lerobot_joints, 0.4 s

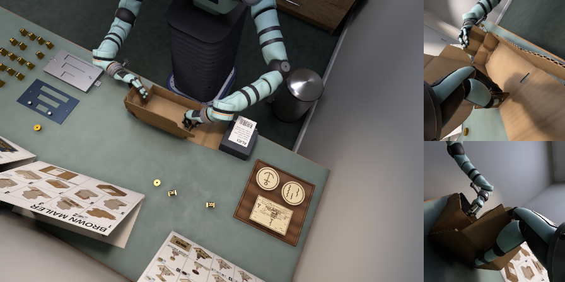R joints 48 14 -10 79 109 -66 -55, 602 10 81, 32 68 -66, 6 68 73, 81, tips 12 -11 103, 17 90 104, 3 89 105. L joints 57 57 -34 82 119 -78 -41, 600 239 42, 21 -2 -98, -15 99 -6, 2, tips 12 -29 104, 17 -42 105, 3 -44 105. Torso joints 175. Base. Camera 977 441 1022, -34 -9 -93, -46 88 8
{"right_j1.pos": 47.6, "right_j2.pos": 14.1, "right_j3.pos": -9.8, "right_j4.pos": 79.2, "right_j5.pos": 108.9, "right_j6.pos": -66.2, "right_j7.pos": -54.8, "right_grip.pos": 100, "right_thumb_x.pos": 12.4, "right_thumb_y.pos": -10.9, "right_thumb_z.pos": 102.7, "right_index_x.pos": 17.5, "right_index_y.pos": 89.6, "right_index_z.pos": 104.0, "right_middle_x.pos": 3.4, "right_middle_y.pos": 89.2, "right_middle_z.pos": 105.1, "left_j1.pos": 56.9, "left_j2.pos": 57.1, "left_j3.pos": -34.4, "left_j4.pos": 81.6, "left_j5.pos": 118.6, "left_j6.pos": -77.7, "left_j7.pos": -41.2, "left_grip.pos": 2, "left_thumb_x.pos": 12.0, "left_thumb_y.pos": -28.7, "left_thumb_z.pos": 104.0, "left_index_x.pos": 17.3, "left_index_y.pos": -41.6, "left_index_z.pos": 104.9, "left_middle_x.pos": 3.3, "left_middle_y.pos": -44.3, "left_middle_z.pos": 105.2, "t1.pos": 175.4, "forward.pos": 0.0, "left.pos": 0.0, "turn_left.pos": 0.0}

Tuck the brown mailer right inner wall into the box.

{"right_j1.pos": 47.7, "right_j2.pos": 14.1, "right_j3.pos": -9.8, "right_j4.pos": 79.3, "right_j5.pos": 108.9, "right_j6.pos": -66.2, "right_j7.pos": -54.7, "right_grip.pos": 100, "right_thumb_x.pos": 12.7, "right_thumb_y.pos": -11.1, "right_thumb_z.pos": 103.1, "right_index_x.pos": 17.4, "right_index_y.pos": 89.6, "right_index_z.pos": 104.2, "right_middle_x.pos": 3.5, "right_middle_y.pos": 89.4, "right_middle_z.pos": 105.1, "left_j1.pos": 56.6, "left_j2.pos": 59.3, "left_j3.pos": -36.3, "left_j4.pos": 85.7, "left_j5.pos": 119.3, "left_j6.pos": -78.3, "left_j7.pos": -33.6, "left_grip.pos": 36, "left_thumb_x.pos": 13.0, "left_thumb_y.pos": -14.0, "left_thumb_z.pos": 103.9, "left_index_x.pos": 17.3, "left_index_y.pos": -60.7, "left_index_z.pos": 104.8, "left_middle_x.pos": 3.3, "left_middle_y.pos": -59.8, "left_middle_z.pos": 105.1, "t1.pos": 175.4, "forward.pos": 0.0, "left.pos": 0.0, "turn_left.pos": 0.0}
